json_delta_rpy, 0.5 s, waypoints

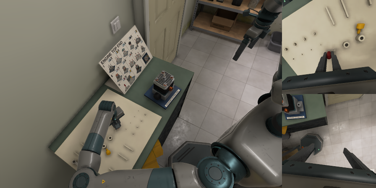R 354 -400 328, 0 0 -100, 0 -100 0, 128. L 569 367 36, 0 0 -100, -2 100 0, 18. Base. Camera 168 412 988, 44 -27 -86, -62 -78 -6

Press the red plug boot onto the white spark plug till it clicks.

{"right": {"position": {"x": 0.0, "y": -0.2, "z": 0.0}, "rotation": {"roll": 0.1, "pitch": 0.0, "yaw": 0.0}}, "left": {"position": {"x": 5.5, "y": -155.2, "z": 120.0}, "grip": 0.00}, "base": {"forward": 0.1, "left": 0.2, "turn_left": 0.0}}
